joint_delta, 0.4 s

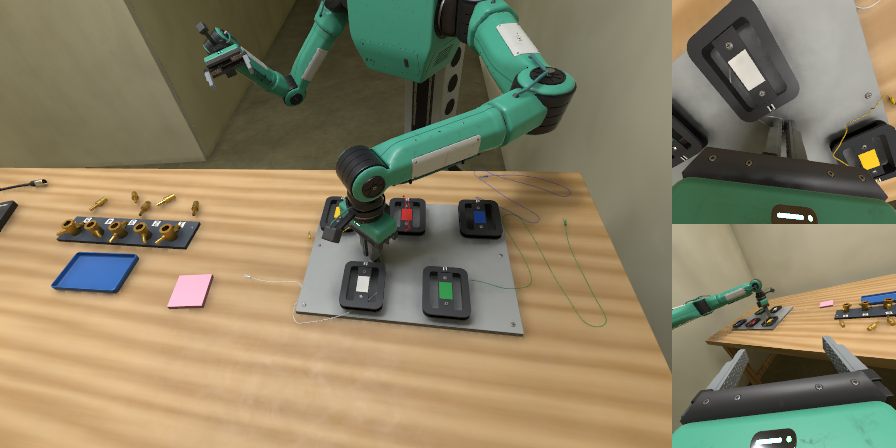R joints 26 27 8 114 -86 79 -26, 574 -229 185, 39 91 -16, 90 -41 -14, 110. L joints 84 48 -83 70 -96 91 -164, 708 419 24, 0 2 -100, -10 -99 -2, 8. Torso joints 494. Camera 1005 723 586, -40 -55 -74, -71 70 -13

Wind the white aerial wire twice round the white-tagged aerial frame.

R501500498496499500499500 L487496510499493497851501
